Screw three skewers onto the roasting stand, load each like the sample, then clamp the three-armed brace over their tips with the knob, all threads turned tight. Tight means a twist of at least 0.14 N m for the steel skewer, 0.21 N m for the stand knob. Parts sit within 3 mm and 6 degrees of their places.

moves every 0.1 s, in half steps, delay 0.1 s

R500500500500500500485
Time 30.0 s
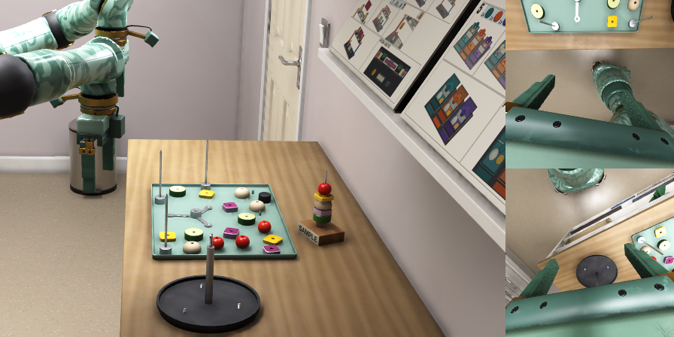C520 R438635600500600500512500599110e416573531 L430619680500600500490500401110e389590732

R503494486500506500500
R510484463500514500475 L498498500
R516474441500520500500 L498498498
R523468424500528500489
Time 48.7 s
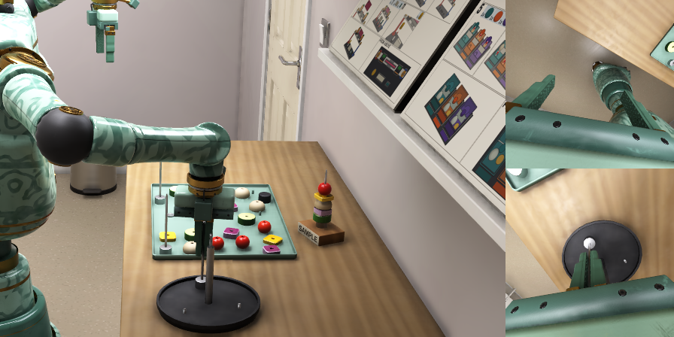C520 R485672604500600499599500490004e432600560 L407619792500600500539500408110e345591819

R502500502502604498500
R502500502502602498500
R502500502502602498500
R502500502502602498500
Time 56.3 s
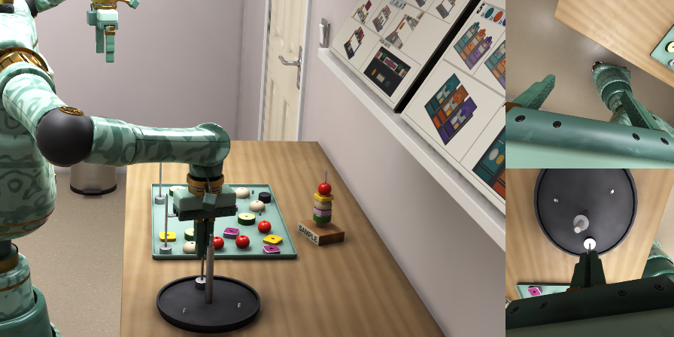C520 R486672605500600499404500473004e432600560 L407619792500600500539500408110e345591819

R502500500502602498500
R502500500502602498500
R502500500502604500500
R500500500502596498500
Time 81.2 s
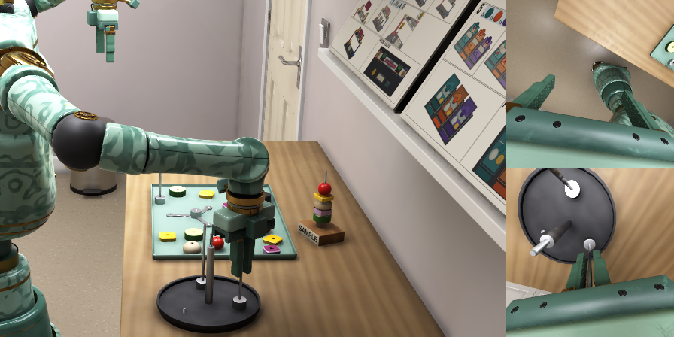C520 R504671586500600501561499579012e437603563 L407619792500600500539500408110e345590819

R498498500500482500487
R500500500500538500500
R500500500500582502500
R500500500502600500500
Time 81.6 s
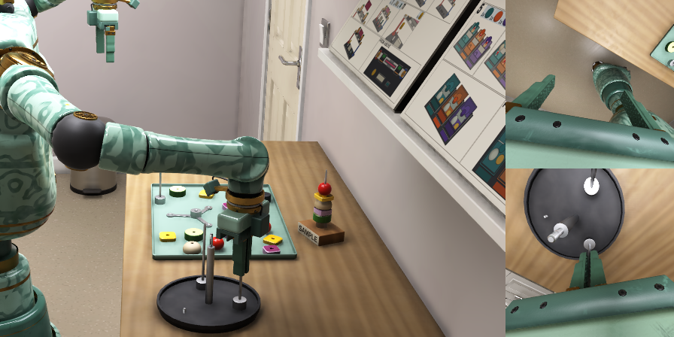C520 R504671586500600500564500577005e437603563 L407619792500600500539500408110e345590819

R500500500502602500500
R500500500502602500500
R500500500502602500500
R500500500502602500500
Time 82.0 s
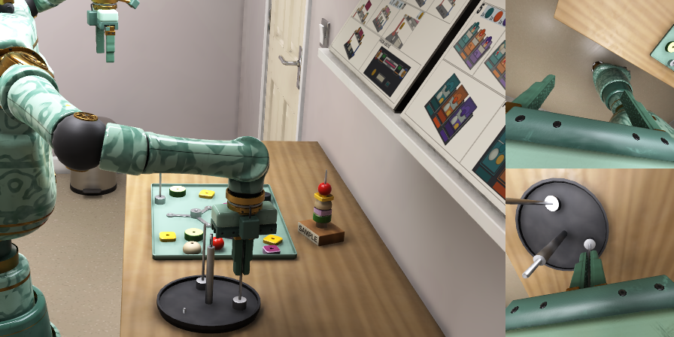C520 R504671586500600500598500519004e437603563 L407619792500600500539500408110e345590819

R498500500502602500500
R498500500502604502500
R498500500502602502500
R498500500502602502500
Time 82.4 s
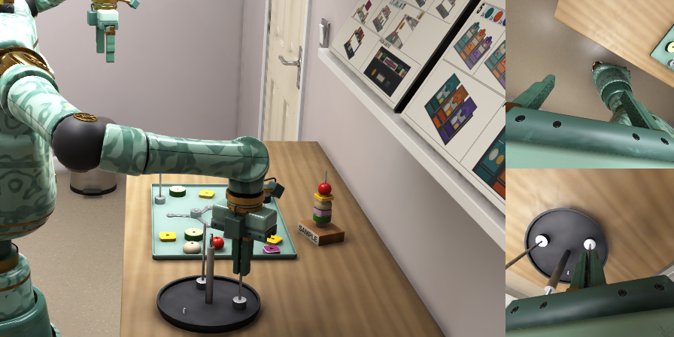C520 R505671586500600500583500444005e437604563 L407619792500600500539500408110e345590819

R498500500502604502500
R498500500502602502500
R498500500502602502500
R498500500502602502500
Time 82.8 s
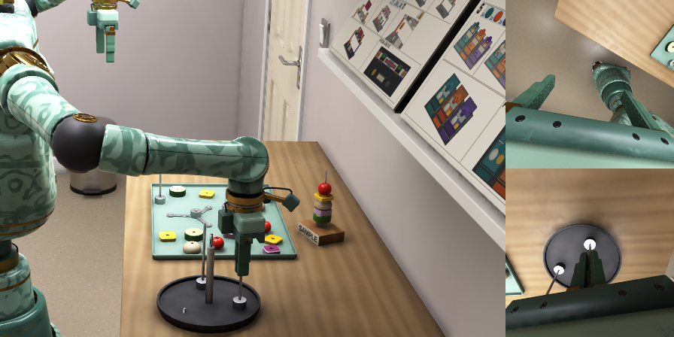C520 R505671586501600500519500402004e437604563 L407619792500600500539500408110e345590819

R498500500502602502500
R498500500504602502500
R498500500504602502500
R498500502504604502500
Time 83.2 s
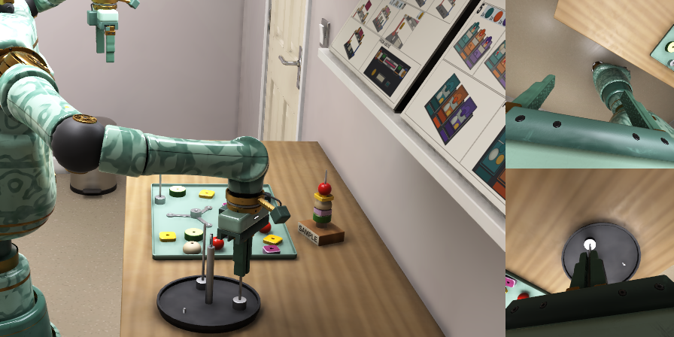C520 R505671586501600499444500417004e437604563 L407619792500600500539500408110e345590819

R498500502504602502500
R498500502504602502500
R498500502504602500500
R498500500502602500500e500492498
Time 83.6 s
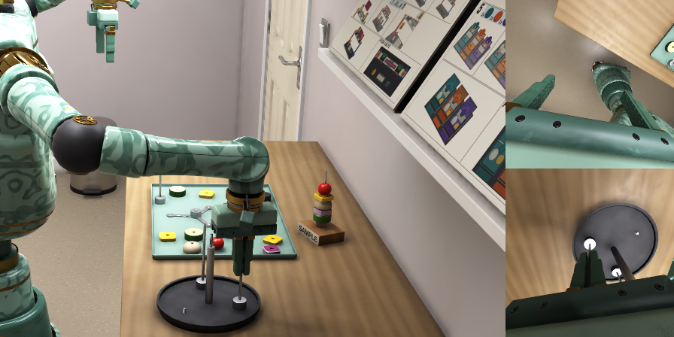C520 R504671586500600499402500482005e437605563 L407619792500600500539500408110e345590819

R498500500502604502500
R498500500502604502500
R498500500502604500500
R500500500502602502500
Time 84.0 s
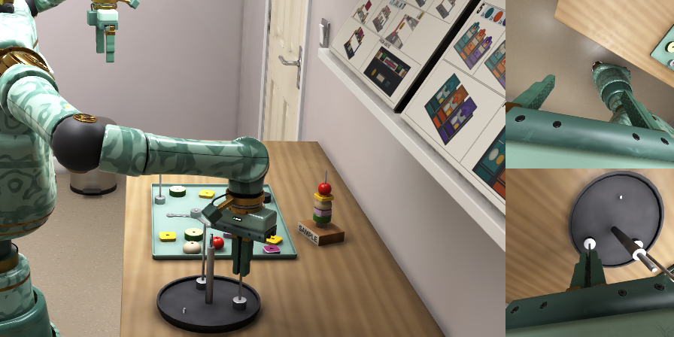C520 R504671586500600500418500557004e437604563 L407619792500600500539500408110e345590819

R500500500502594502500
R498500500502558500500
R498500500502520500500
hold
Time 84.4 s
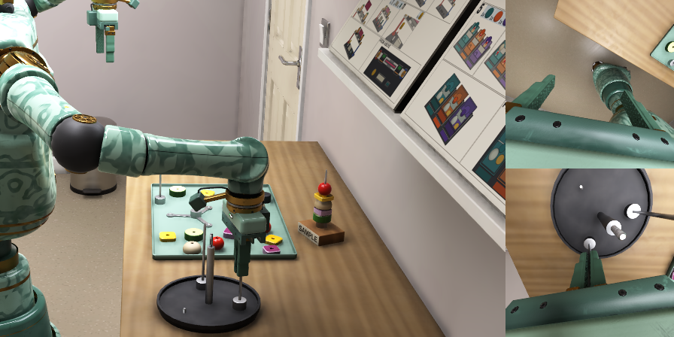C520 R504671586500600500468500595004e437604563 L407619792500600500539500408110e345590819

hold
R500500500502456500515
R500500500502412500508
R500500500502398500500
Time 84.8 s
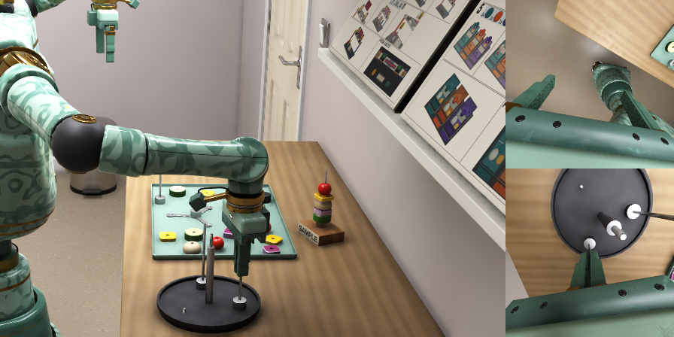C520 R504672586500600500457500590009e437604563 L407619792500600500539500408110e345590819

R500500500500398498500
R500498500500398498500
R498498500500398498500
R498500500500398498500
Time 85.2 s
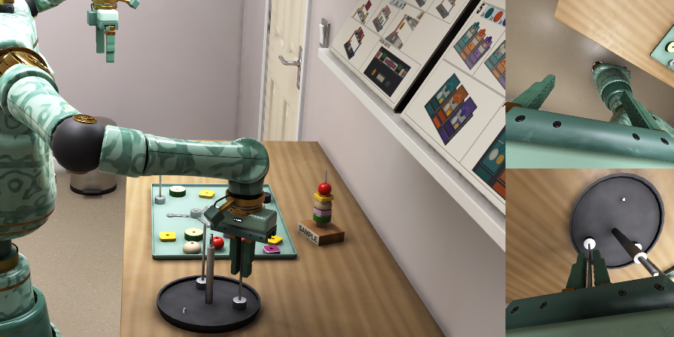C520 R504672586500600501406500534012e437604563 L407619792500600500539500408110e345590819

R500500500500398498500
R500498500500398498500
R500498500500398498500
R500498500500398498500
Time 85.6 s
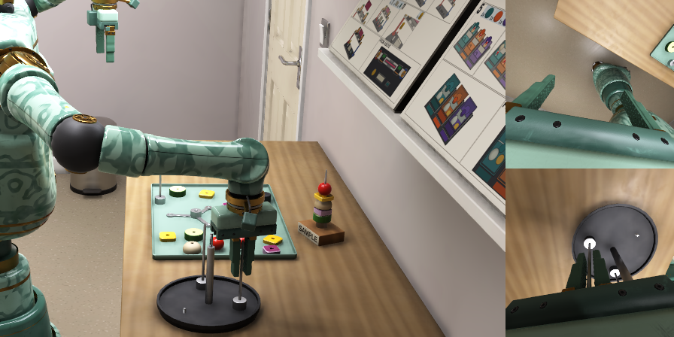C520 R504672586500600501409500458012e437604563 L407619792500600500539500408110e345590819

R500500500500398498500
R500500500498398498500
R500500500500398498500
R498498500500398498500
